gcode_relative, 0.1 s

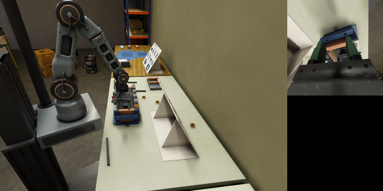R 326 -60 172, 1 -5 -100, -82 57 -4, 52. Base. Camera 55 -749 682, 43 74 -51, 87 -50 2

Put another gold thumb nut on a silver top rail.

M100 (base) 21.2 -0.4 -2.6
